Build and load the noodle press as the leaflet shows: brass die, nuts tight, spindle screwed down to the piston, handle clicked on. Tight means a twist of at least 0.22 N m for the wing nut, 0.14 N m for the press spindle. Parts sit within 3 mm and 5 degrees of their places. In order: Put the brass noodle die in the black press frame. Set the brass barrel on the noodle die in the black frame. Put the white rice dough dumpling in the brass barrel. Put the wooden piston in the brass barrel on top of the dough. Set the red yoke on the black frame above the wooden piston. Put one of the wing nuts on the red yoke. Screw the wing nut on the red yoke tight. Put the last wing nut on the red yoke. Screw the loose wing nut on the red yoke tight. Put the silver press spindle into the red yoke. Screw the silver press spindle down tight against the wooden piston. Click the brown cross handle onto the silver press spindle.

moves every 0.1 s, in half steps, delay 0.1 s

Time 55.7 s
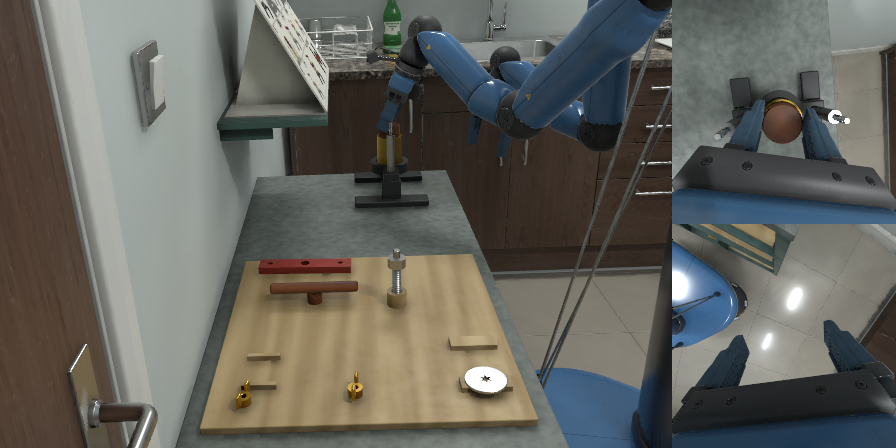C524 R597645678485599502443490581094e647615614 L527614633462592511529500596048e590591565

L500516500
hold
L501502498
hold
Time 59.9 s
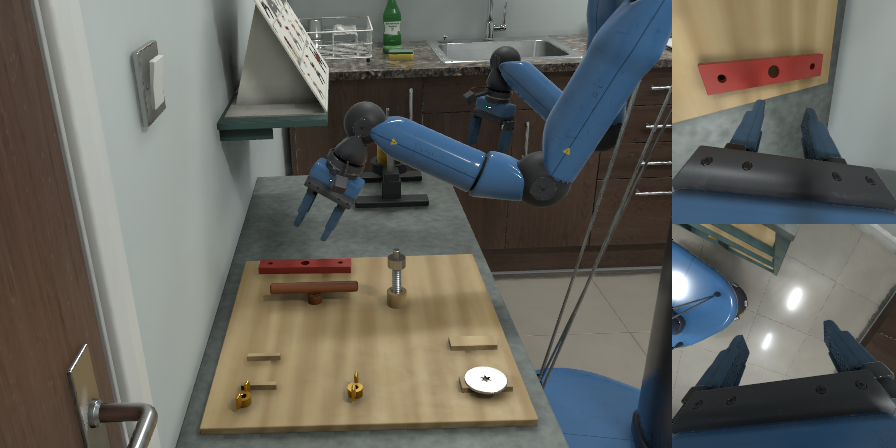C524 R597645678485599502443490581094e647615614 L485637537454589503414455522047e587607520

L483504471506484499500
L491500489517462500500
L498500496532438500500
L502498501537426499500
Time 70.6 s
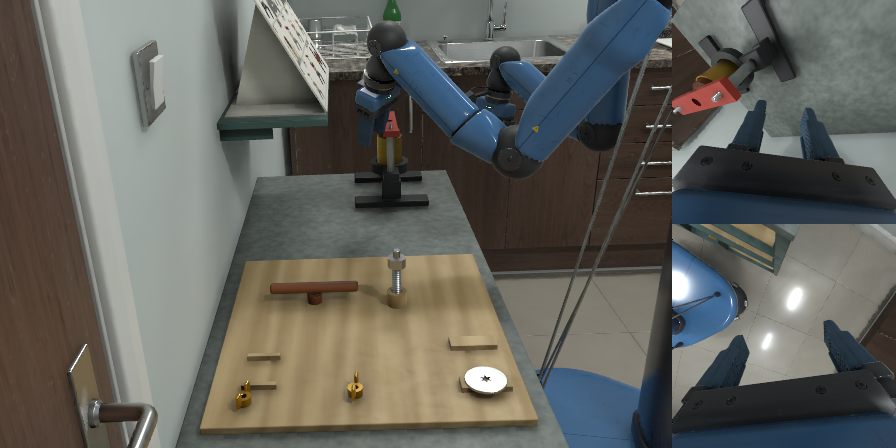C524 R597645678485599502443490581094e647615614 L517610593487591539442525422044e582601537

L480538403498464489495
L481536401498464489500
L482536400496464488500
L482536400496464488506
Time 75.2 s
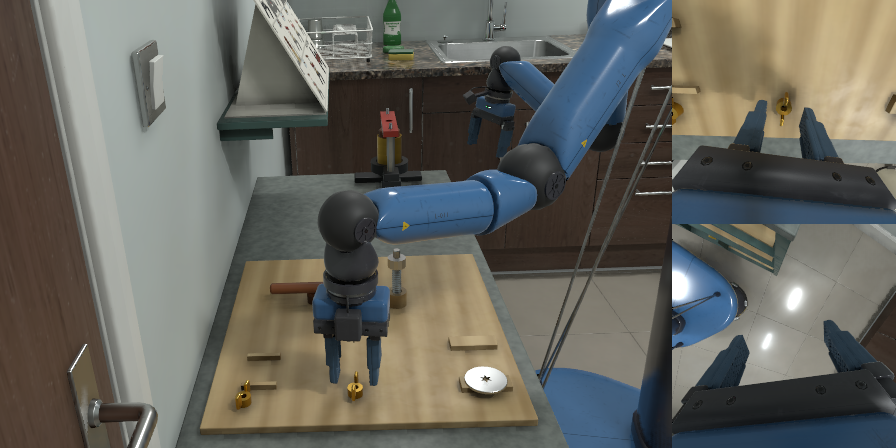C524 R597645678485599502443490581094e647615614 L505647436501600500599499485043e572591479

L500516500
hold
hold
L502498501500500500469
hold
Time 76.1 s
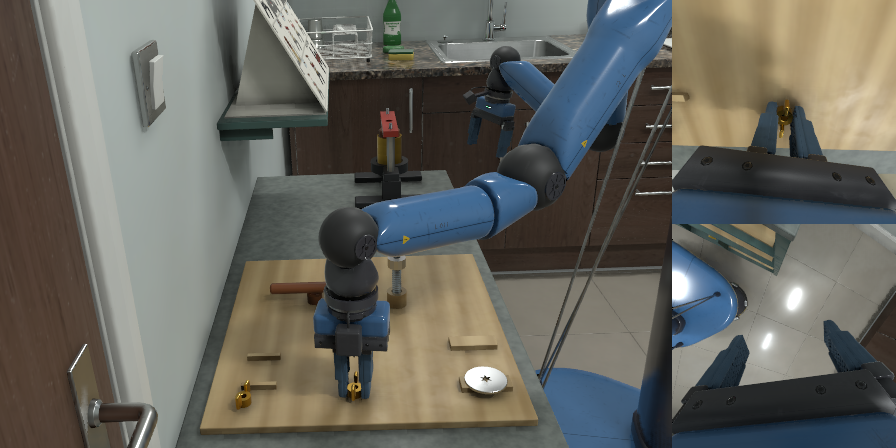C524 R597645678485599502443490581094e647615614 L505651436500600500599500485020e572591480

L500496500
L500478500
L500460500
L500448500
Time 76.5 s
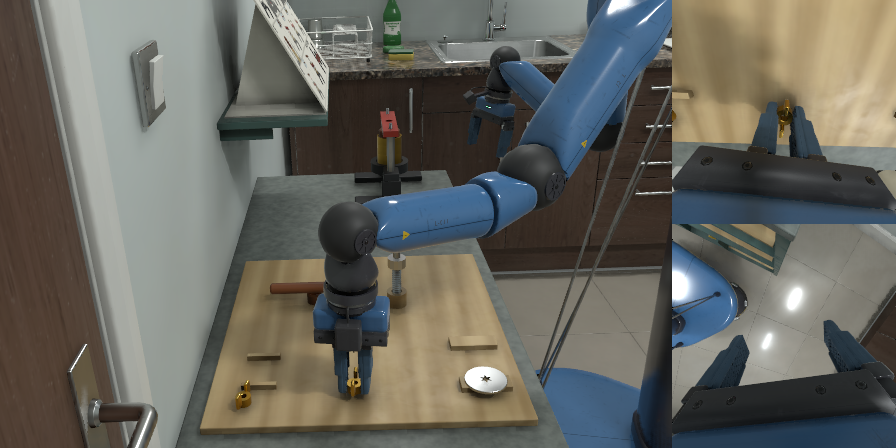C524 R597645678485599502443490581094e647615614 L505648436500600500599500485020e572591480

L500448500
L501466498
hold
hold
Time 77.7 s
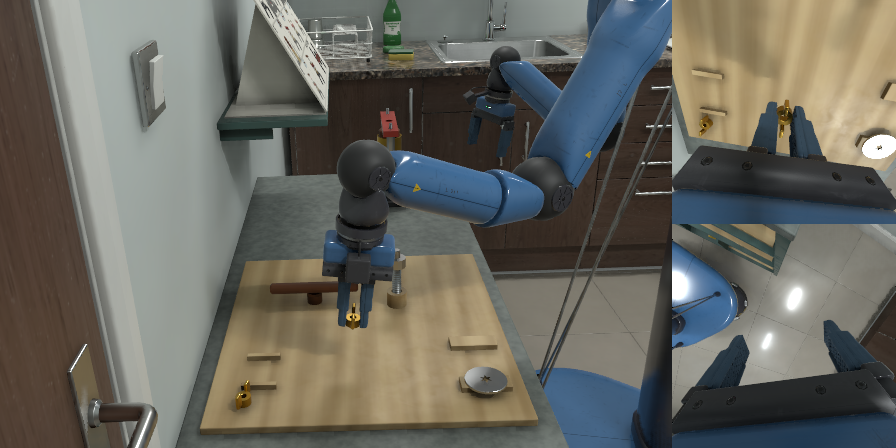C524 R597645678485599502443490581094e647615614 L505634458489599502599511496020e578599489

L504494610505492506500
L503494612504492508500
L505492613505494506500
L505490613507494505500
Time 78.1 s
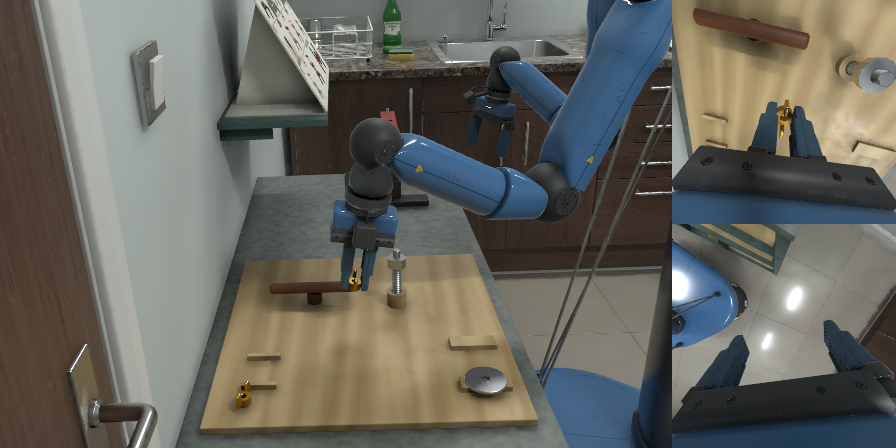C524 R597645678485599502443490581094e647615614 L506633482483599505599516503020e585606500

L503488612507494505500
L504486610507494507500
L504484610507494507500
L504482610508494506500
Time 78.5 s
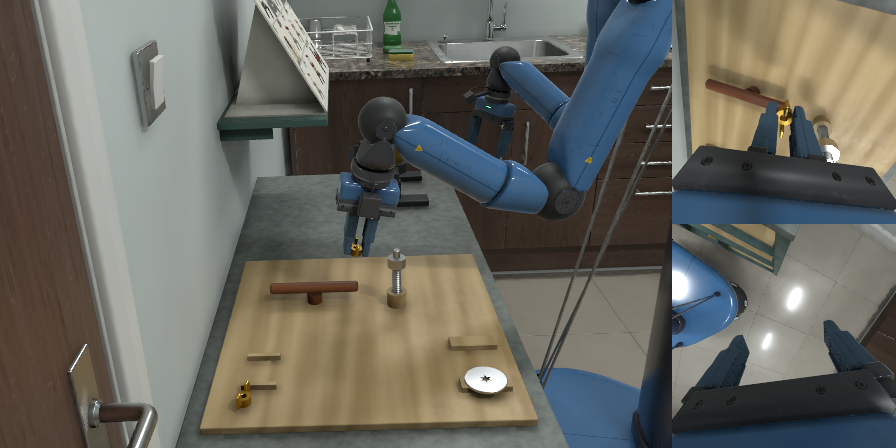C524 R597645678485599502443490581094e647615614 L507630507479597508597521508020e590609509

L506480611509494504500
L506478611509494504500
L504476610509494504500
L502476609508494503500
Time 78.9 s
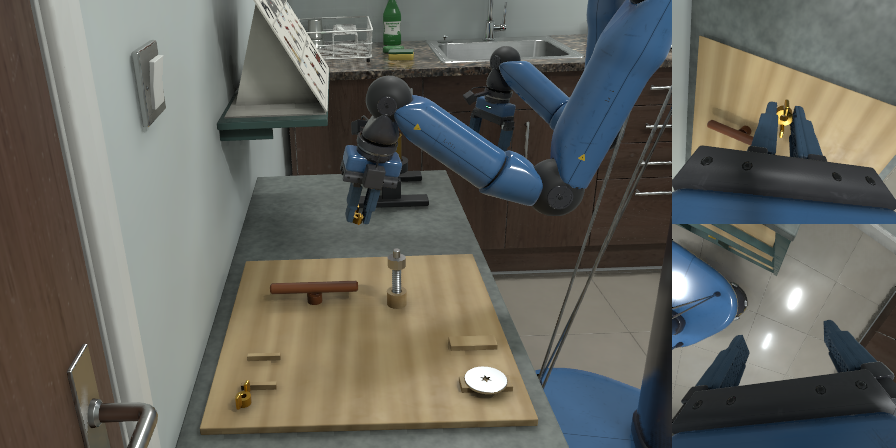C524 R597645678485599502443490581094e647615614 L509626532475596513596523514020e592609516

L505474608509494501500
L505474608507494500500
L504474607507494500500
L504474607506494499500
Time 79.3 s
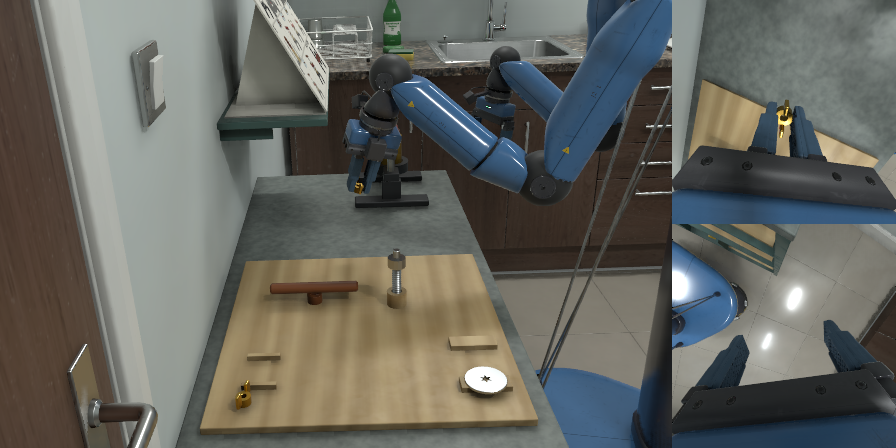C524 R597645678485599502443490581094e647615614 L510620555473595516595523520020e590608523

L504474610506494499500
L504474610504494498500
L504474607502494497500
L505474605501494496500
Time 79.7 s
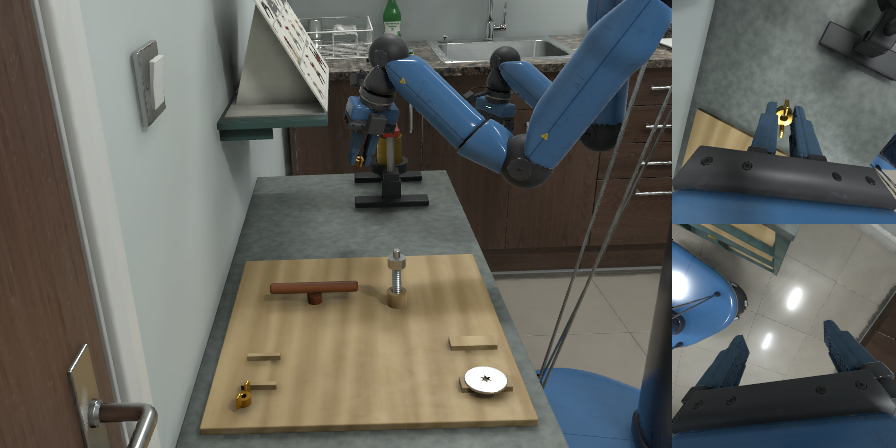C524 R597645678485599502443490581094e647615614 L511615580474595518594521526020e585604534

L506474607502494494500
L508474608500494493500
L512476606497494491500
L517478605495494489500
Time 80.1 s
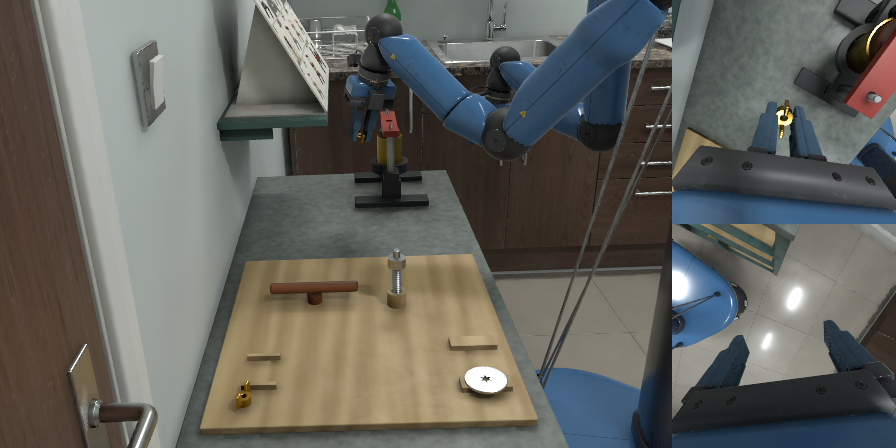C524 R597645678485599502443490581094e647615614 L512610603478596516594516530020e579595548

L522480605495494489500
L527480604495494489500
L534480602493494485500
L541484599491494484500
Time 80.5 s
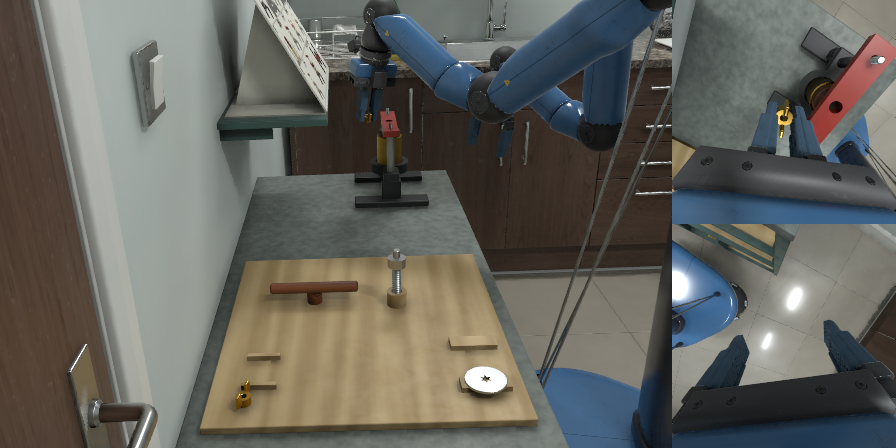C524 R597645678485599502443490581094e647615614 L518606626486599510594510534020e575582564

L546486595490494486500
L546490578492494487500
L541492560494496488500
L527494538496498492500
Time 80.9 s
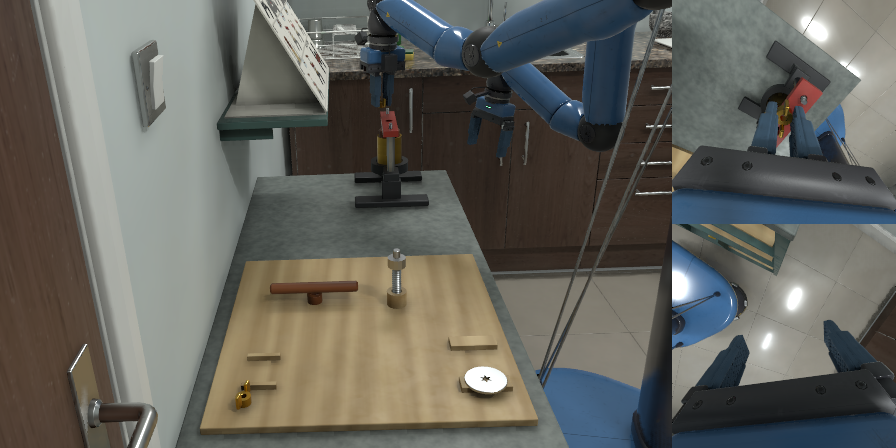C524 R597645678485599502443490581094e647615614 L527603645497600502592502538020e575563579

L515496517498498496500
L505498506
hold
L500498500
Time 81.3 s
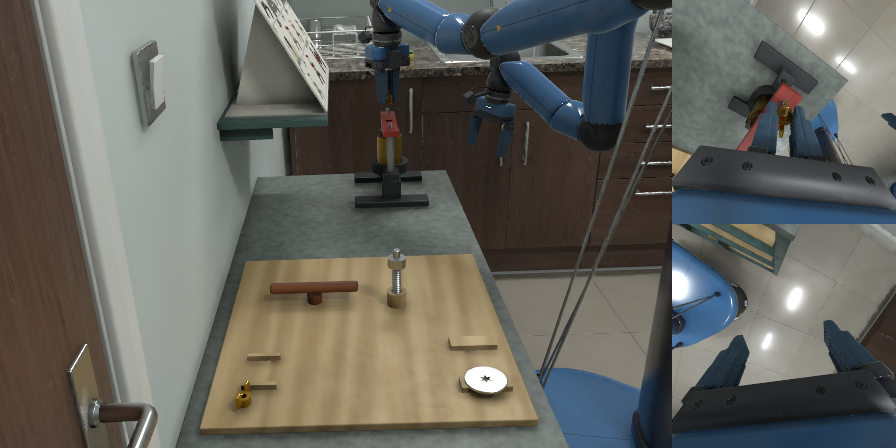C524 R597645678485599502443490581094e647615614 L530603649500600500592500539020e575555584

hold
L500502500
L500512500
L500520500
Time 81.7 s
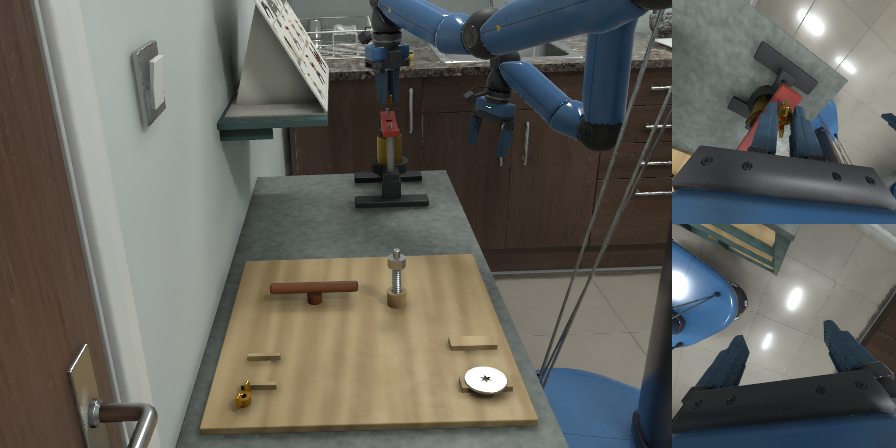C524 R597645678485599502443490581094e647615614 L530603649500600500592500539020e575555584

L500518500
L500514500
L501512498
L501512498
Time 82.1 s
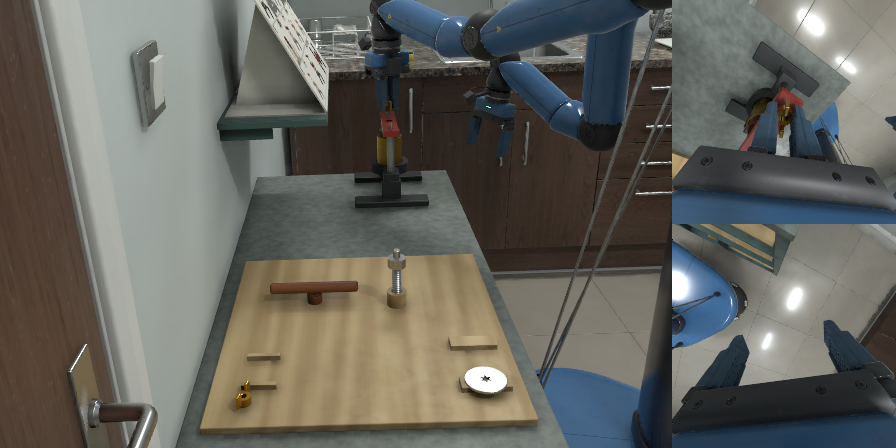C524 R597645678485599502443490581094e647615614 L530607649500600500592500539020e575556584

hold
hold
hold
L500504500500546500500
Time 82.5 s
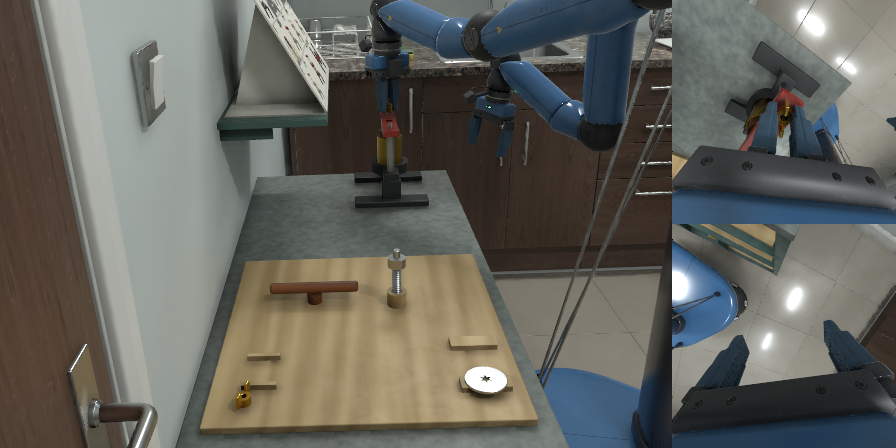C524 R597645678485599502443490581094e647615614 L530608649500600500592500539020e575556583

L500504500500592500500
L500504500500610500500
L500504500500610500500
L500504500500610500500
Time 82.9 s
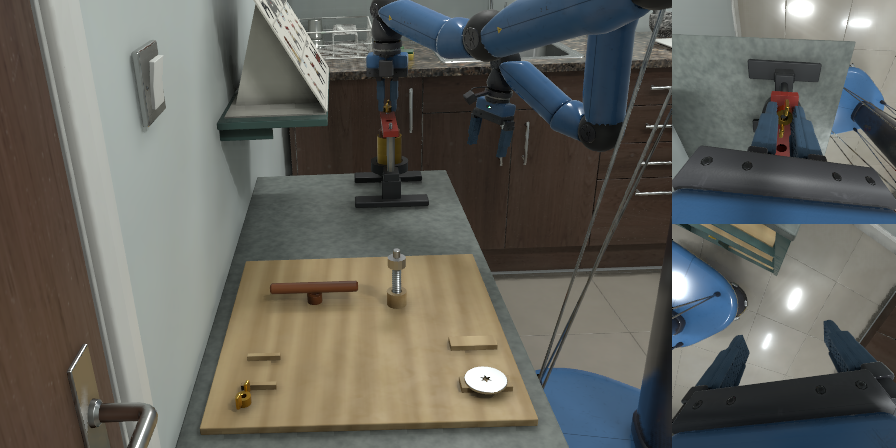C524 R597645678485599502443490581094e647615614 L531608649500600500597500475020e575556583

L500504500500610500500
L500504500500610500500
L500504500500612500500
L500504500500610500500
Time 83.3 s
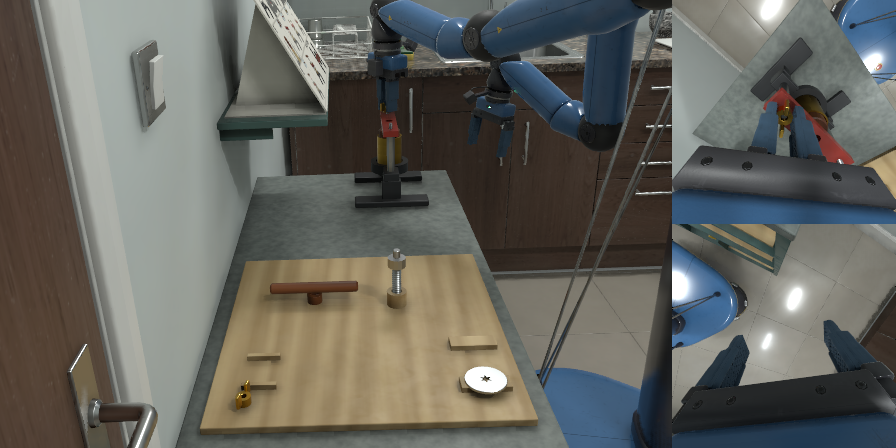C524 R597645678485599502443490581094e647615614 L531608649500600500548500412020e575556583

L500504500500610500500
L499504502500610500500
L499504502500612500500
L499504502500610500500
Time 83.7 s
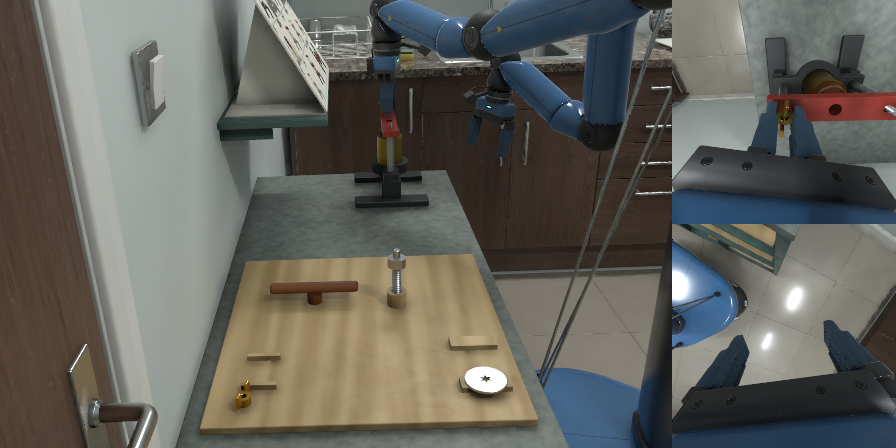C524 R597645678485599502443490581094e647615614 L531608649500600500467500405020e575556583

L499504502500610500500
L499504502500610500500
L499504502500612500500
L499504502502610501500
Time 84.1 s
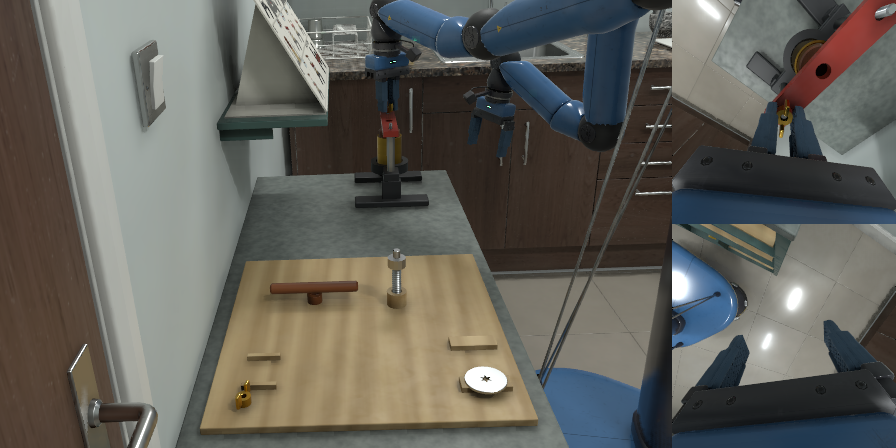C524 R597645678485599502443490581094e647615614 L531608649500600500408500460020e575556584

L499504502502610501500
L501504503500610500500
L501504503500610500500
L501504503500612500500
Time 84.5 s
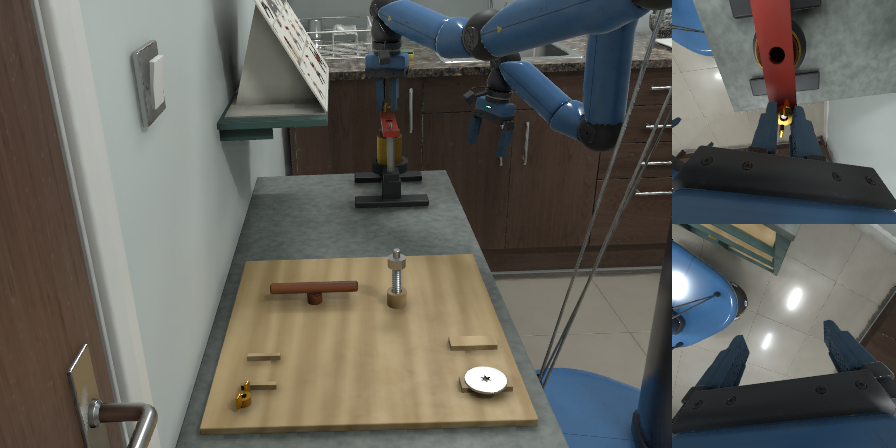C524 R597645678485599502443490581094e647615614 L530608649500600500409500540020e575556583

L501504503500612500500
L502504501500610500500
L502504501500610500500
L502504501500612500500
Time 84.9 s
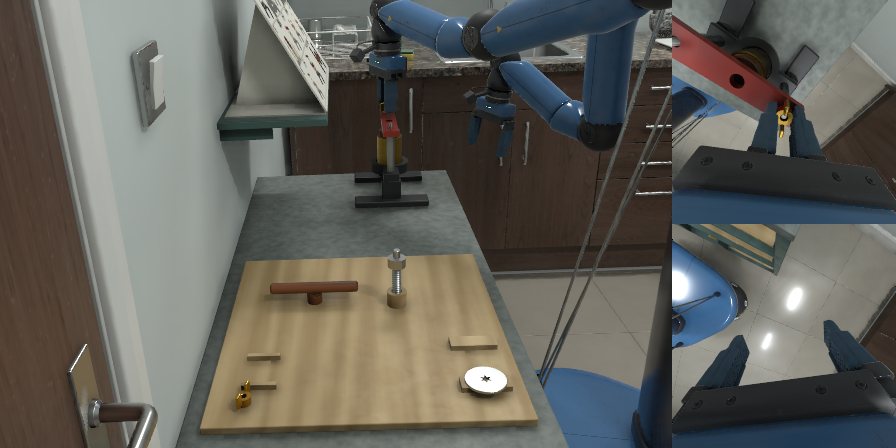C524 R597645678485599502443490581094e647615614 L530608649500600500468500595020e575556583

L502504501500610500500
L502504501500610500500
L502504501500606500531
L500504500500574500500
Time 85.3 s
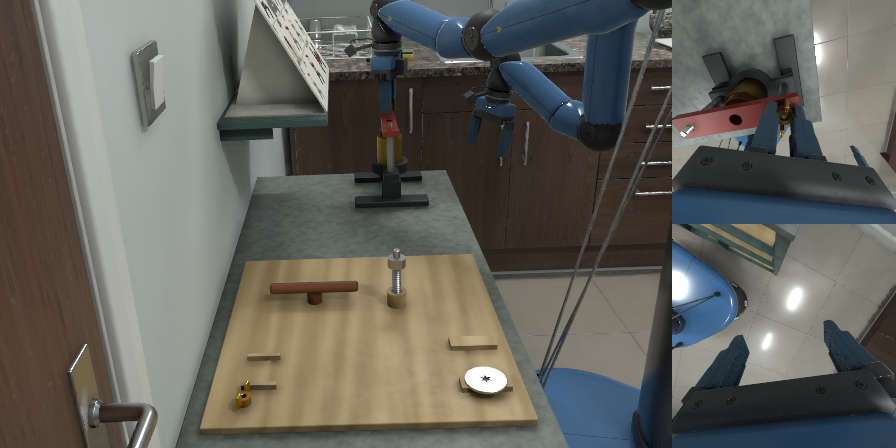C524 R597645678485599502443490581094e647615614 L530608649500600500548500588020e575556584

L501504498500538500500
L501504498500516500500
hold
hold
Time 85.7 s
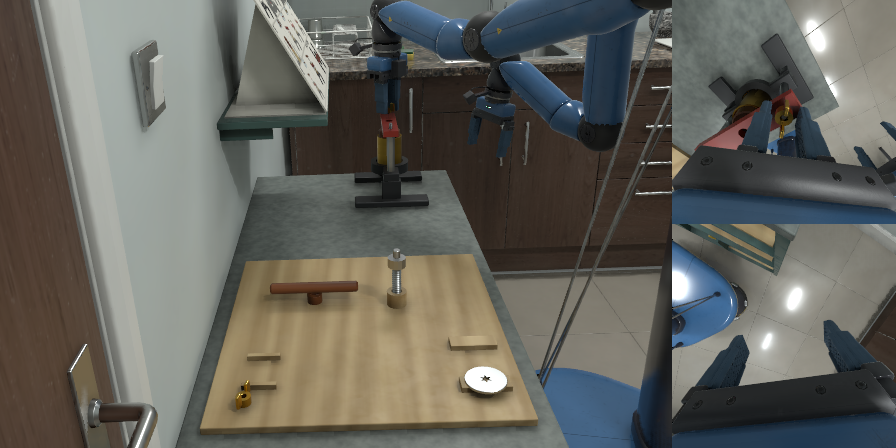C524 R597645678485599502443490581094e647615614 L531609649500600500570500572039e575557583

hold
hold
hold
L500500500500454500500
L500500500500408500500
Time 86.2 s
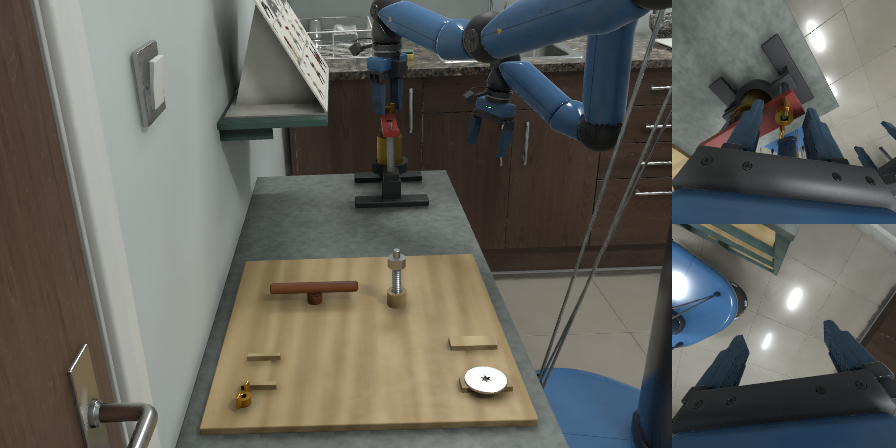C524 R597645678485599502443490581094e647615614 L531609649500600500570500571051e576557583

L500498500500392500500
L500498500500392500500
L500498500500392500500
L500498500500390500500
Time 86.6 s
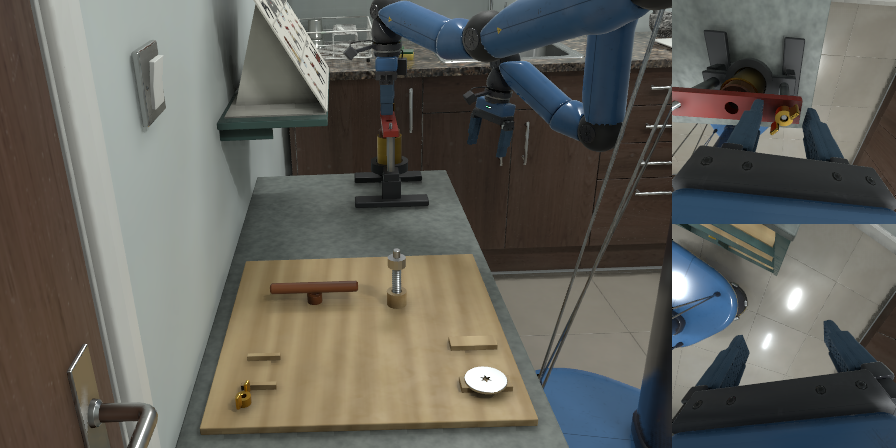C524 R597645678485599502443490581094e647615614 L530609649500600500502500600051e575556583

L501500498500390500500
L501500498500390500500
L500500500500392500500
L500498500500392500500
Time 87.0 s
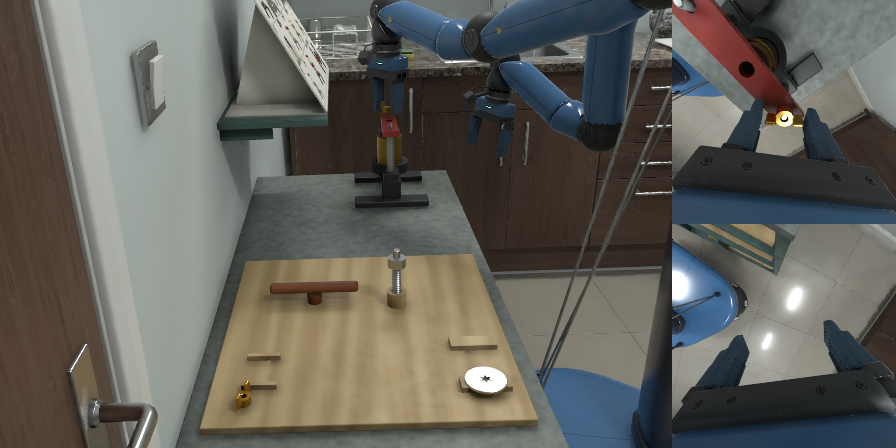C524 R597645678485599502443490581094e647615614 L531609649500600500427500569051e575557583

L500498500500390500500
L500498500500392500500
L500498500500392500500
L501500498500390500500
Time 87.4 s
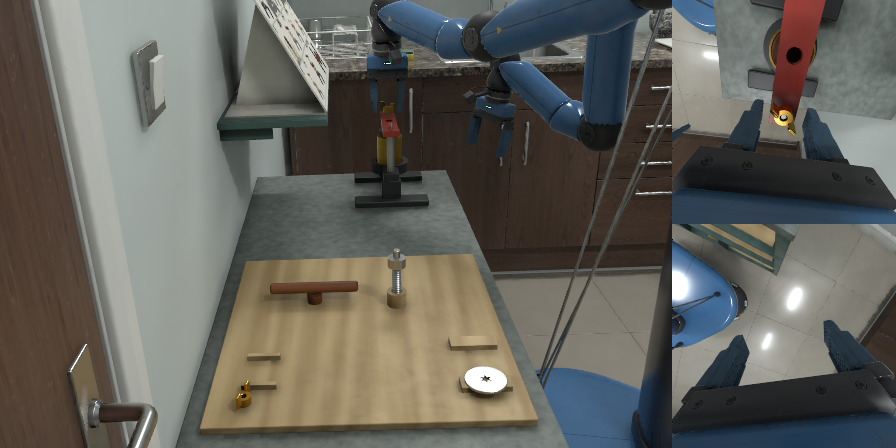C524 R597645678485599502443490581094e647615614 L530608649500600500400500493051e575556583

L501500498500390500500
L502500501500392500500
L502498501500392500500
L500498500500392500500
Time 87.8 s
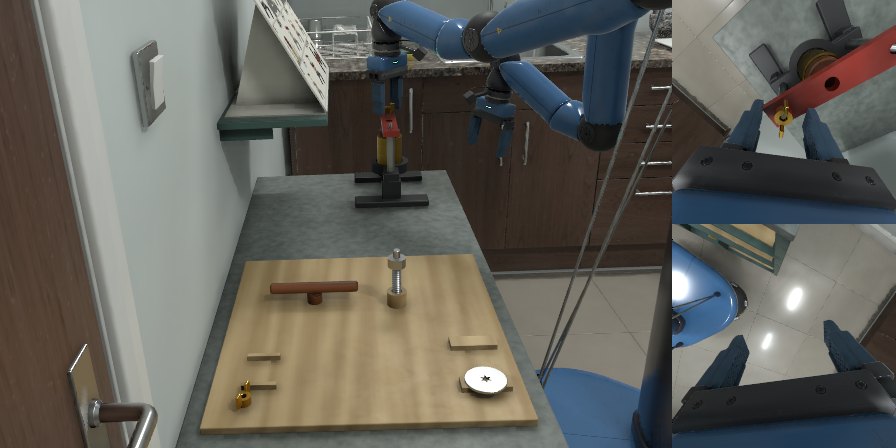C524 R597645678485599502443490581094e647615614 L531608649500600500438500422051e575556583

L500498500500390500500
L500498500500390500500
L501500498500392500500
L501500498500392500500
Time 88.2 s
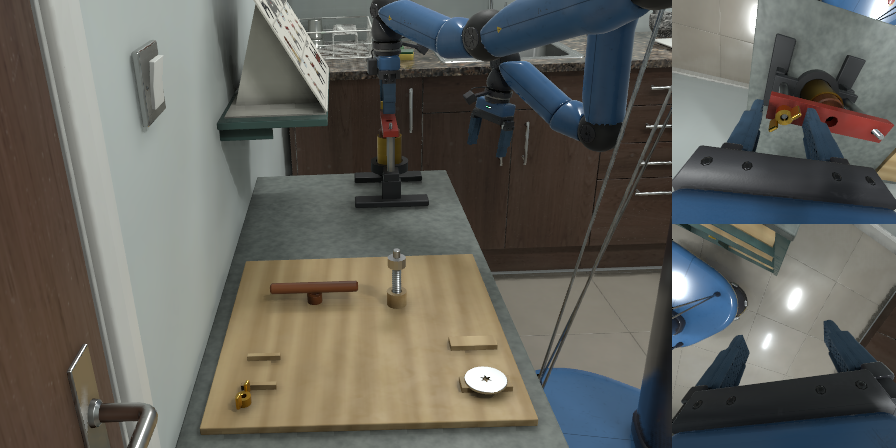C524 R597645678485599502443490581094e647615614 L531608649500600500516500401051e575556584

L500500500500392500500
L500498500502390501500
L500498500502390501500
L500500500500392500500
